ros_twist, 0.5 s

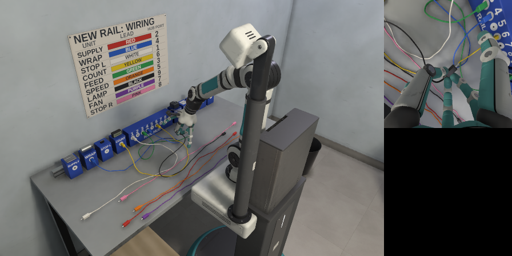R 459 -14 113, 33 14 -93, 10 -99 -12, 9, tips 0 -12 146, 89 -29 145, 7 10 147, -7 10 146, -89 -29 145. Base. Camera -408 812 969, 57 -60 -57, -72 -69 1

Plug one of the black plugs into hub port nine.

twist: {linear: {x: 0.184, y: -0.192, z: -0.041}, angular: {x: 0.17, y: -0.05, z: -0.46}}
gripper: {position: 0.000}
thumb: {thumb_x: 0.000, thumb_y: 0.000, thumb_z: 0.000}
index: {index_x: 0.000, index_y: 0.000, index_z: 0.000}
middle: {middle_x: 0.000, middle_y: 0.000, middle_z: 0.000}
ring: {ring_x: 0.000, ring_y: 0.000, ring_z: 0.000}
little: {little_x: 0.000, little_y: 0.000, little_z: 0.000}
cmd_vel: {linear: {x: 0.000, y: 0.000}, angular: {z: 0.000}}
